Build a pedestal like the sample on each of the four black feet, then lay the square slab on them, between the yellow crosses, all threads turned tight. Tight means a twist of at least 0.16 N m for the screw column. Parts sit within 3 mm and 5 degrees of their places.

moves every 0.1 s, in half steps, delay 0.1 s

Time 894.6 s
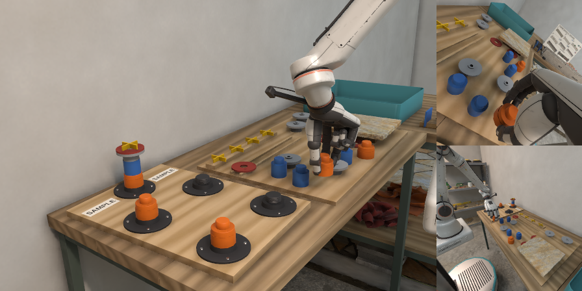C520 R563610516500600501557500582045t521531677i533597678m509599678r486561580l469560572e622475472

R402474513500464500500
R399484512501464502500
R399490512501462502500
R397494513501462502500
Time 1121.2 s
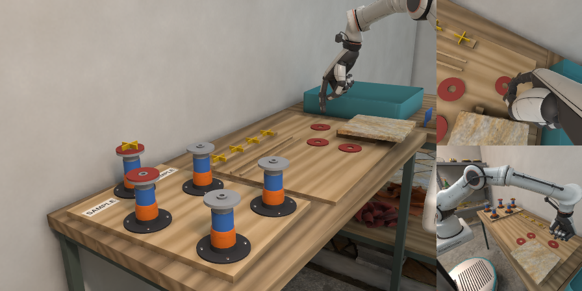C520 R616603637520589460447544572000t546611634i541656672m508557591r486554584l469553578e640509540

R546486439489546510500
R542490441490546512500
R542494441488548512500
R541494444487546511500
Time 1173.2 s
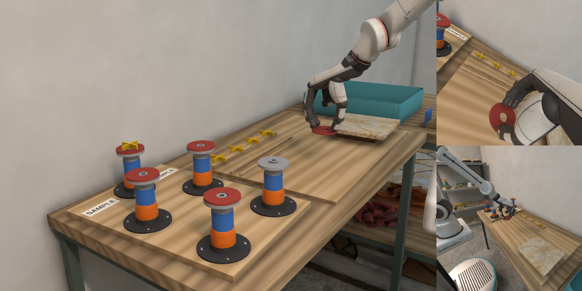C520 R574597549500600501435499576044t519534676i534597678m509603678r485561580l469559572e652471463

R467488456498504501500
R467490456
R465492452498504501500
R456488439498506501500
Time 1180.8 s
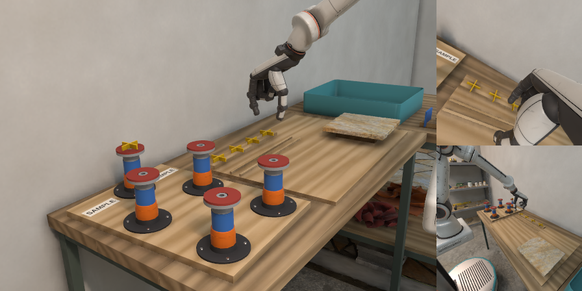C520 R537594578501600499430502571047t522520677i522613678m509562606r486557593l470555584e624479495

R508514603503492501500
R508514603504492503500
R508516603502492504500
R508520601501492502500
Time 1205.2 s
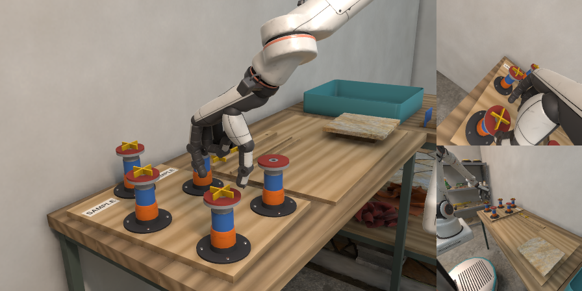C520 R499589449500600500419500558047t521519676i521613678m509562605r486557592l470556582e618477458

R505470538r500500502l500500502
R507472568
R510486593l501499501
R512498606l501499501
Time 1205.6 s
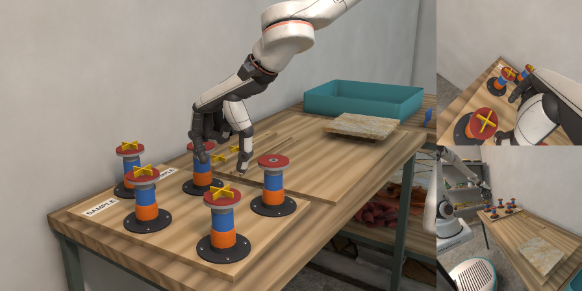C520 R500585463501600500418501558047t521519676i521613678m509562605r486557594l469556584e622475463

R511504608499502503500
R511510608
R511512608
R511512608
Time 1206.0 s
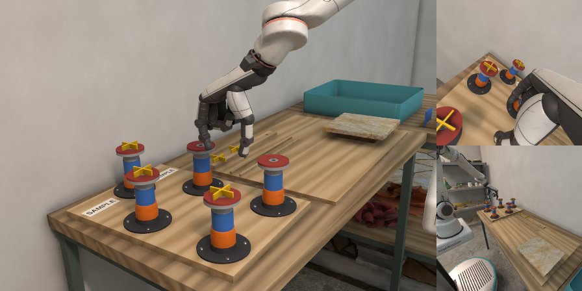C520 R503587486500600499419501558047t521519676i521614678m509562605r486557594l470555585e624474468

R511512608
R513514607503502501500
R512514610
R510512606
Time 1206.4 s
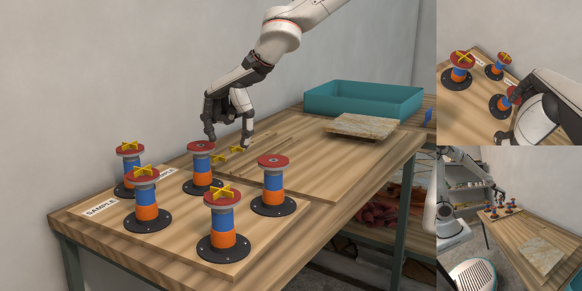C520 R505590510500600499419501559047t521519676i521614678m509562605r486557594l470555585e622475473

R512512610
R513510607
R512512610503502501500
R511510608
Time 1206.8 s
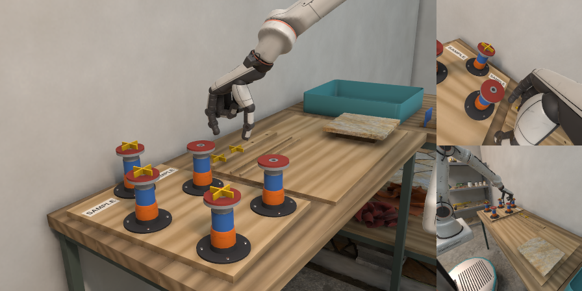C520 R507594534500600499419501559047t521519676i521614678m509562605r486557594l470555585e618477481

R512512610
R513512607
R513512607
R512514606503502501500
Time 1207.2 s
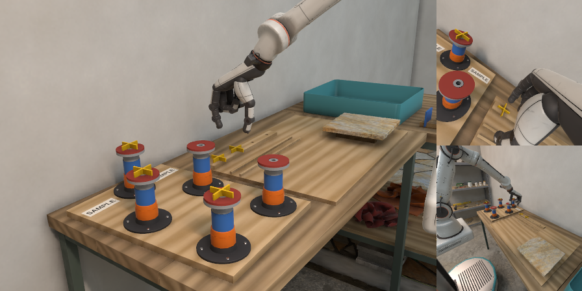C520 R509596554500600499419501559047t521519676i521614678m509562605r486557594l470555585e614480489

R512518606
R510528602
R509540596
R509556581
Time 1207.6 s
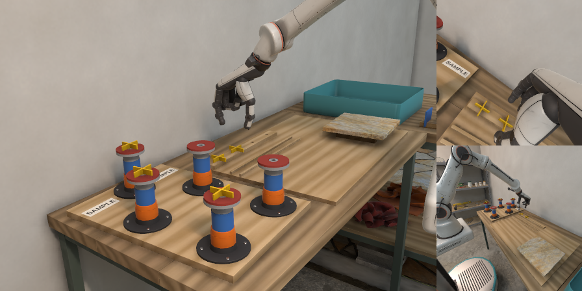C520 R511603580500600499420501559047t521519676i521614678m509562605r486557594l470555585e608490504

R508568561
R506564535503502501500
R503550514
R501528502
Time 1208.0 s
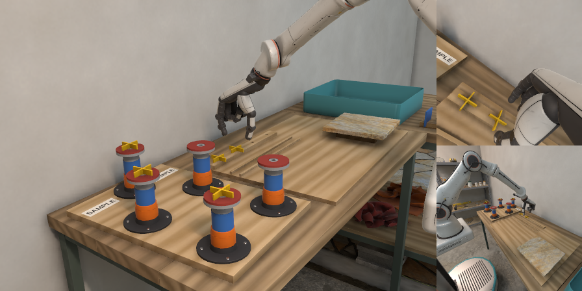C520 R513617590501600499420501560047t521519676i521614678m509562605r486557594l470555585e604498512

hold
hold
hold
hold
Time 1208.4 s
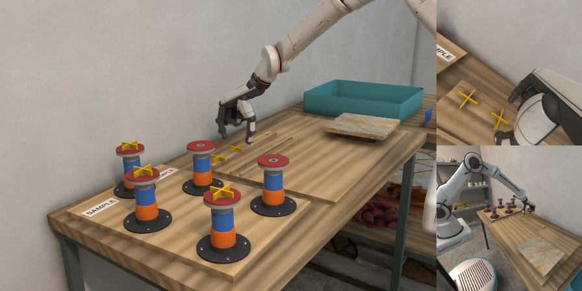C520 R512618590500600500420500560047t521519676i521614678m509562605r486557594l470555585e604498512

R498498496
R499498494
R500498496
hold
hold
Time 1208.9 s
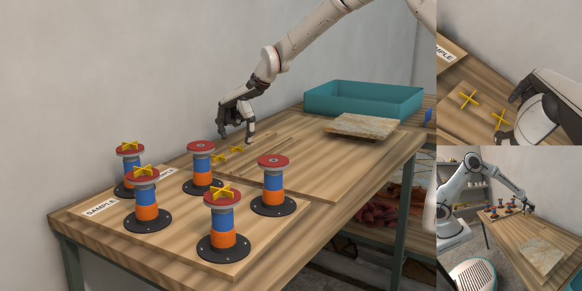C520 R512618589500600500420500560047t521519676i521614678m509562605r486557594l470555585e603498512

hold
R503520501t500505500i500495500
R505540502
R505542502t500505500i500495500
R503526501t500504500i500495500
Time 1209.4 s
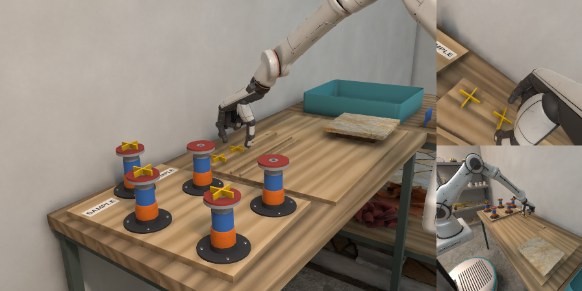C520 R512624589500600499420501560041t521523676i521609678m509562605r486557594l470555585e602501514

R502510499t500504500i500495500
Rt500504500i500495500
Rt500504500i500495500
Rt500504500i500496500
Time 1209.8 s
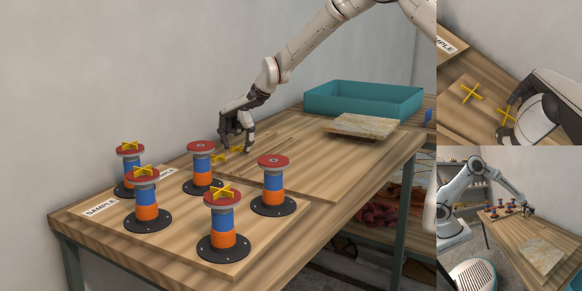C520 R512626590500600500420500560034t521528676i522604678m509562605r486557594l470555585e601501514

Rt501500500i500499500
Rt501504499i500496499m500500499r500500499l500500499
Rt501508499i501492499m500499495r500500496l501500496
Rt500511498i501489498
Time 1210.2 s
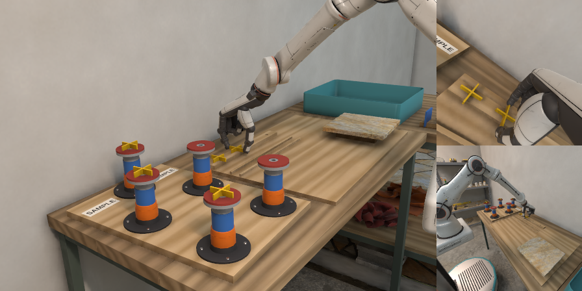C520 R512626590500600500420500560032t522529676i522602678m509562604r486557592l470555583e601501514

R502494499m500500495r500500496l501501496
R502474499t500511498i501489498m500500495r500500496l501501496
R500452496r500500496
R495436480m500500496r500501496l500501497
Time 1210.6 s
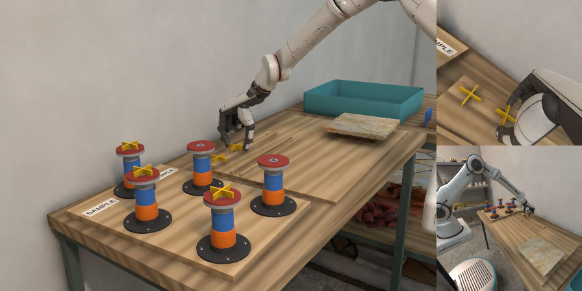C520 R512621589500600500420500560031t521530676i522602678m509562597r486557587l470556578e603499513

R489432463t501511499m500500496r500501496l500501497
R478434442
R470442426m500500496r500501496l500501497
R467450416
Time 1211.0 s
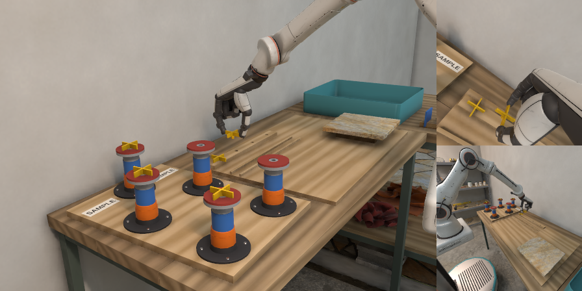C520 R508607578500600500420500560031t521530677i522602678m509562593r486558583l470558575e605491504

R466454414m500501497r499501497l500501498
R466458414498498501500
R467460411m500502498r499502498l500501499
R467460411497498499500
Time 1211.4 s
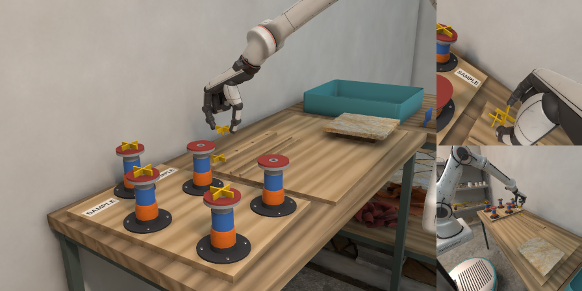C520 R500598559499600500420499560031t521530677i522602678m509563590r486559580l469559573e607486493

R466460412
R465462410499498498500
R466466409
R468474413498498501500
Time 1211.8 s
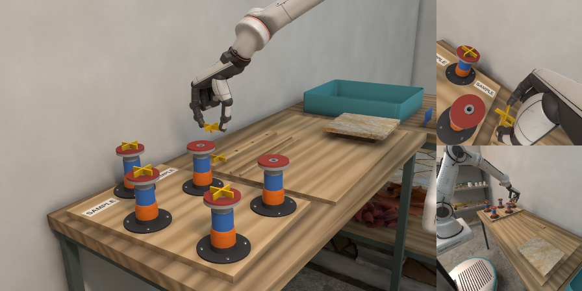C520 R492590540500600500419500559032t521530677i522602678m509564589r485560580l469559572e608483485

R471488423
R478506442
R487520464
R497518486
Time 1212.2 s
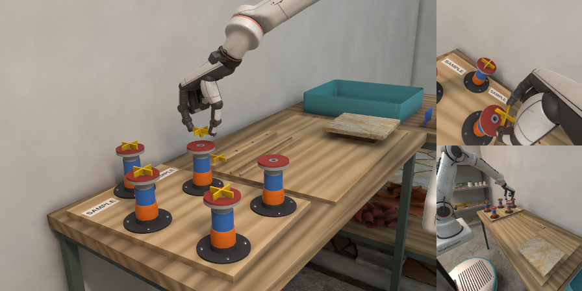C520 R486591527500600500419500559032t521530677i522602678m509564589r485560580l469559572e606483481

hold
hold
hold
hold
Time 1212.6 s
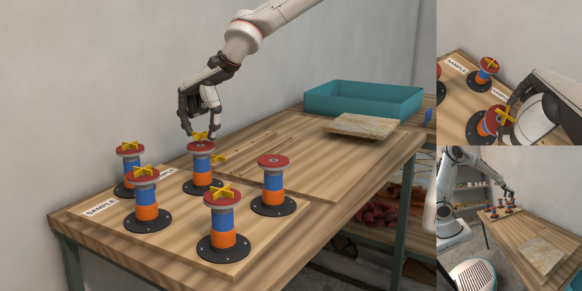C520 R486592526500600500419500559032t521530677i522602678m509564589r485560580l469559572e605483481

hold
hold
R504498503
hold
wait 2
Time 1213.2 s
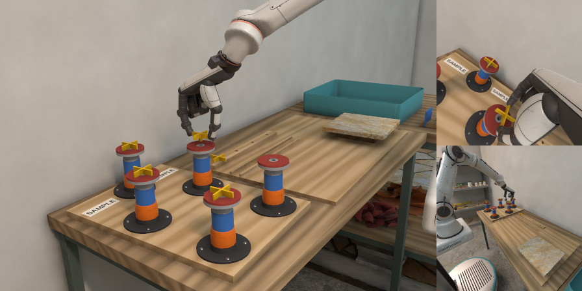C520 R487592527500600500419500559032t521530677i522602678m509564589r485560580l469559572e605483481

R504500498500498500500
R503504496
R500506496500498500500
R501508497
R502508499
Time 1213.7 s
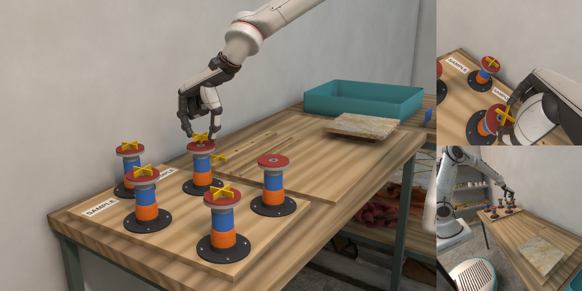C520 R486593526500600500418500557032t521530677i522602678m509564589r485560580l469559572e605484481

R503506501
R503504501
R503504501
R502504499
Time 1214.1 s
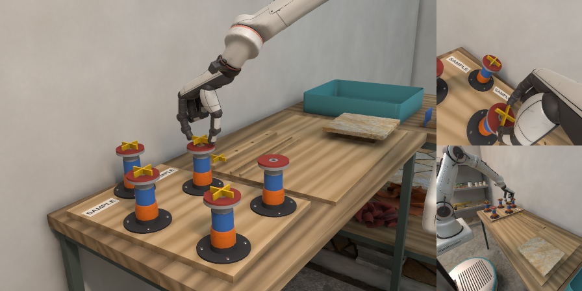C520 R486595526500600500418500557032t521530677i522602678m509564589r485560580l469559572e604484482

R502502499
R503502501
R503502501
hold
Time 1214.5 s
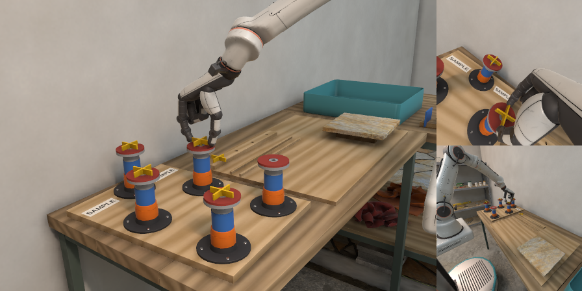C520 R486596526500600500418500557032t521530677i522602678m509564589r485560580l469559572e604484482

hold
Rt500509499i501491499
R503496501500502500500t500503500i500497500
Rt500499500i500501500
R502494499500498500500t500499500i500501500
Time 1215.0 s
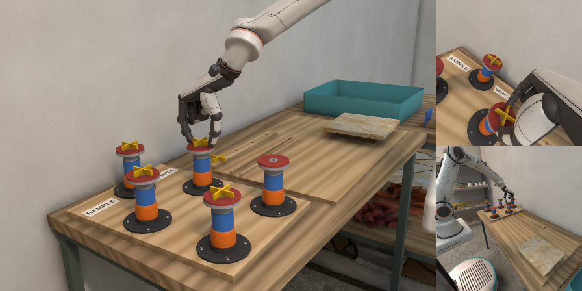C520 R486596526500600500419500558033t521529677i521603678m509564589r485560580l469559572e604484482

R502490499t500498500i500502500
R503482501t500498500i500502500
R503472501t500495500i500505500m500499502r500499501l500499501
R503466501t500492500i500509500m500499508r500500505l501498505
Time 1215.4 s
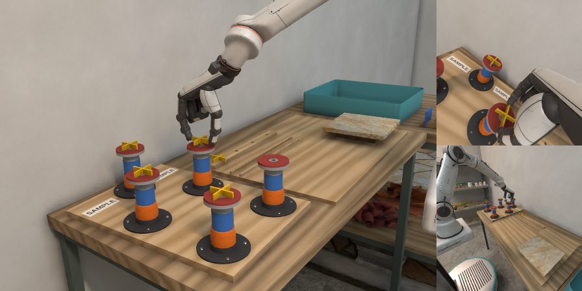C520 R486594526500600500418500557036t521527677i521605678m509564589r485560580l469559572e605484481

R503476501m500499508r500498505l500498504
Rm500500509r500498510l501498508
Rm500500508l500499505
Rm500499507r500499506l501500504
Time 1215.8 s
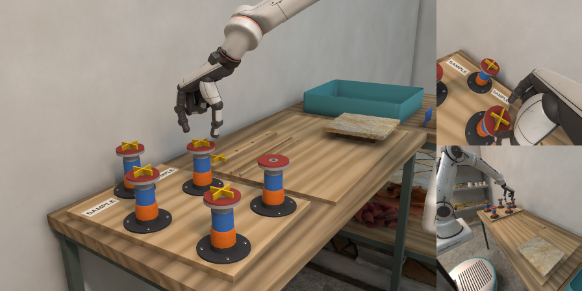C520 R486590526500600500418500557047t521520677i521613678m509563599r486557588l469556579e606483481

Rm500499505r500500503l501500502 B499500500
Rr500500503l501500502 B491497500
B477492500
Rl500499502 B463487500
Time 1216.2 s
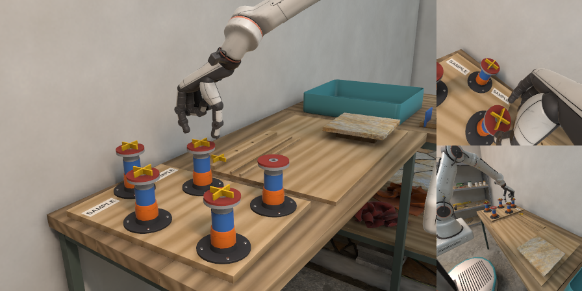C520 R488590525501600500418501557047t521519677i521613678m509562605r486557593l469556583e611483480

B457485500
R504498500l501499501 B459486500
B468490500
B484495500
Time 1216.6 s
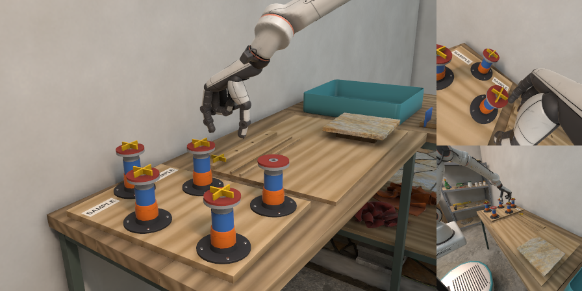C520 R508590522500600500418500557047t521519677i521613678m509562605r486557594l470555584e629483477

hold
hold
hold
hold
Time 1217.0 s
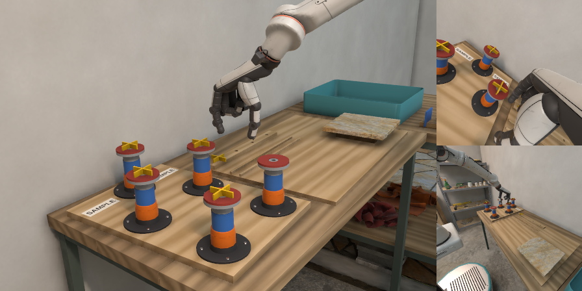C520 R509590522500600500418500557047t521519677i521613678m509562605r486557594l470555584e629483477

hold
hold
hold
R498494519
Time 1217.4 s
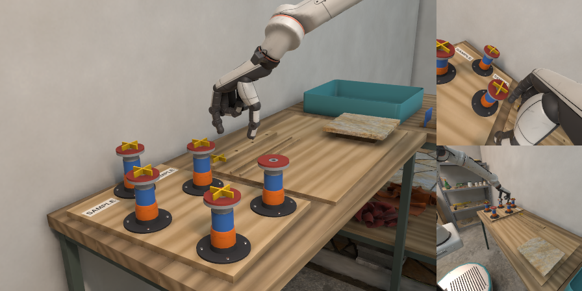C520 R510590521500600500418500557047t521519677i521613678m509562605r486557594l470555584e629483477

R494494538
R488506557
R484522572501502502500
R484532580
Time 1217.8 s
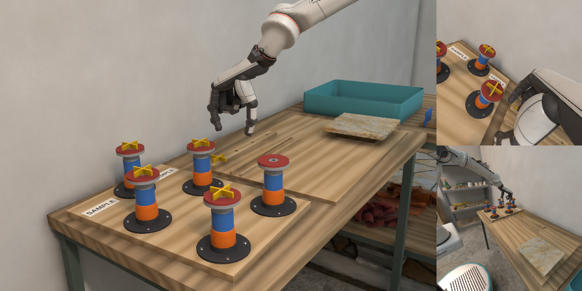C520 R507591531501600500418501557047t521519677i521613678m509562605r486557594l470555584e625487482

R483536582501502502500
R483540584
R483544584501504502500
R483546582
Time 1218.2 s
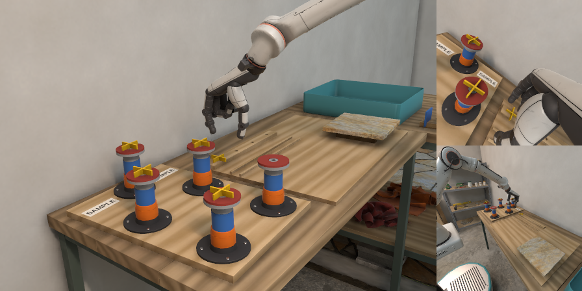C520 R503600549501600499419501558047t521519677i521613678m509562605r486557594l470555584e617497492

R483546578
R484548572504502503500
R488548562
R493544544
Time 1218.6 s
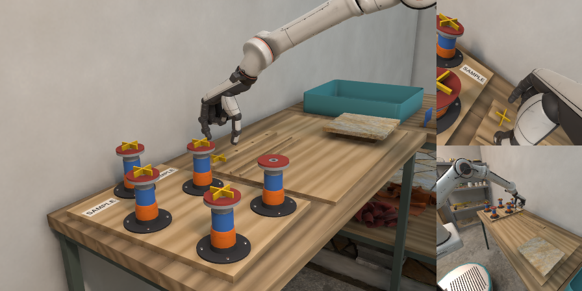C520 R499611565501600499419501559047t521519677i521613678m509562605r486557594l470555584e610509501

R495536527501502502500
R498518510
R501504502
hold
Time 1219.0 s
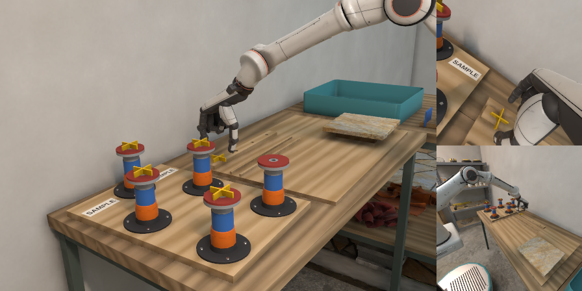C520 R498618570501600499420501560047t521519677i521613678m509562605r486557594l470555584e608513503

hold
hold
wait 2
R500496500
hold
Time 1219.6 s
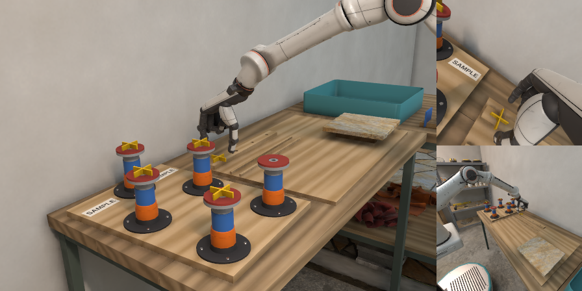C520 R498617570500600500420500560047t521519677i521613678m509562605r486557594l470555584e608513503

R502498499
hold
hold
R502522499t500505500i500495500
R503544501
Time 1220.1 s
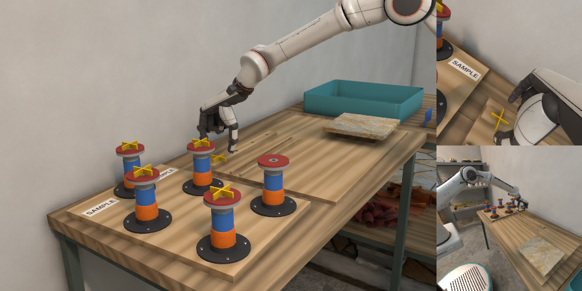C520 R498618570500600500420500560047t521519677i521613678m509562605r486557594l470555584e608514503

R503546501t500505500i500495500
R501528502501502502500t500505500i500495500
R502510499t500504500i500495500
Rt500505500i500495500
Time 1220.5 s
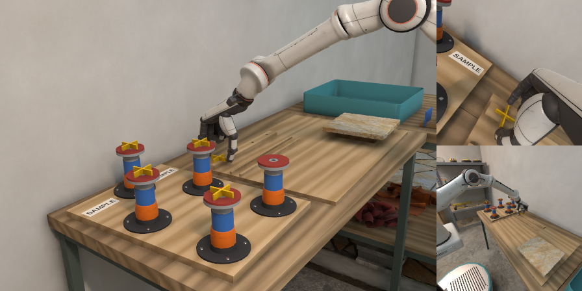C520 R498626570500600500421500561037t521526677i521607678m509562605r486557594l470555584e606517504

Rt500505500i500494500
Rt500505500i500494500
Rt500502499i500497499
Rt501506499i501494499m500500498r500500498l500500499
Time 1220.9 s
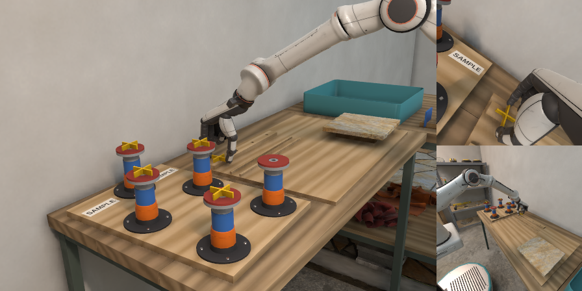C520 R498626570500600500421500561032t521529677i521603679m509561605r486557594l470555584e606517504

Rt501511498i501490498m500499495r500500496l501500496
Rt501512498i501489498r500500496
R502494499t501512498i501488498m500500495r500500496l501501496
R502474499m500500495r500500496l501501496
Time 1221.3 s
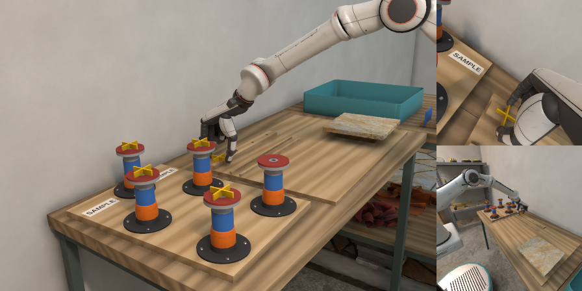C520 R498626570500600500421500561030t521530676i521602678m509561600r486557590l470555581e606517504

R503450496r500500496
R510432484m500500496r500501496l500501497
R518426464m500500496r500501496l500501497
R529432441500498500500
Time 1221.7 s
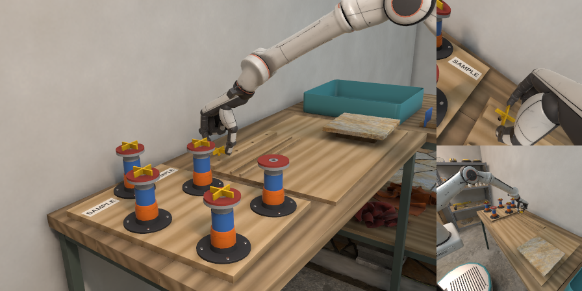C520 R499615568499600500421499561030t521530677i521602678m509561595r486557585l470557576e610508500

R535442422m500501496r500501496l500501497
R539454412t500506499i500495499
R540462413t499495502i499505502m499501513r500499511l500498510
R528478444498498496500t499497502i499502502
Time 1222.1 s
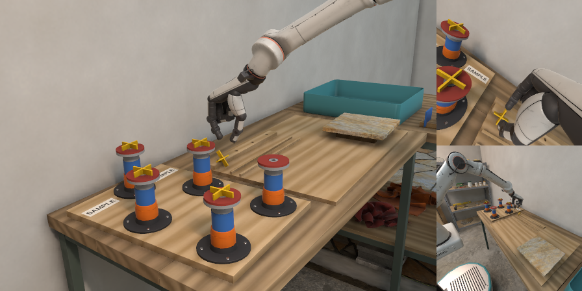C520 R506604551498600501420498560012t522542675i523589676m509562591r486558581l469558573e620493489

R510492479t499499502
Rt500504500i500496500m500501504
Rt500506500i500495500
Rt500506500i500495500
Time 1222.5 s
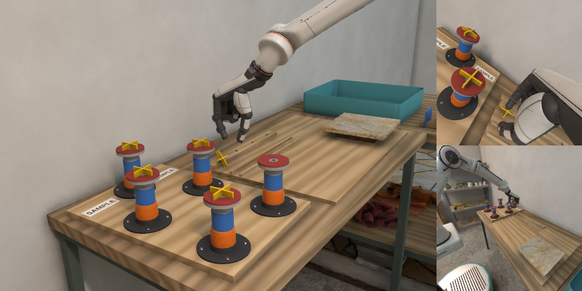C520 R508602547500600500420500560015t521541677i522592678m509562605r486557594l469556584e621492488

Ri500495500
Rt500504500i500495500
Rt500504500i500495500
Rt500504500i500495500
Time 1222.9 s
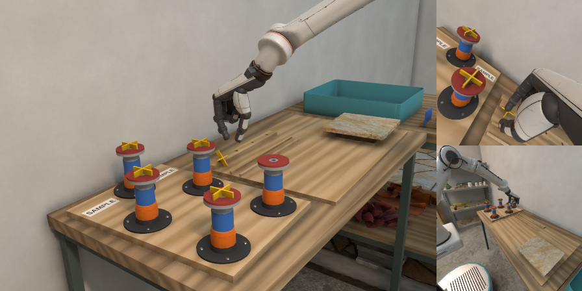C520 R508602547500600500420500560006t522547677i522586678m509562605r486557594l469556584e621492488

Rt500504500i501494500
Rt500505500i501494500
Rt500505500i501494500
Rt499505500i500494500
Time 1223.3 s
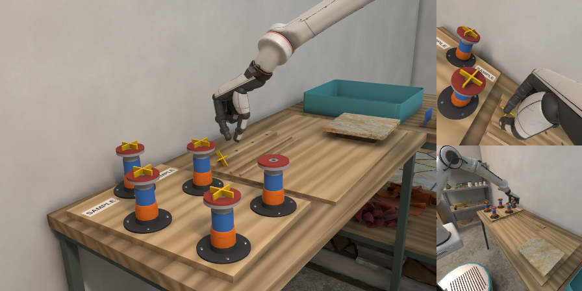C520 R508602547500600500420500560000t522552677i523579679m509562605r486557594l469556584e621492488

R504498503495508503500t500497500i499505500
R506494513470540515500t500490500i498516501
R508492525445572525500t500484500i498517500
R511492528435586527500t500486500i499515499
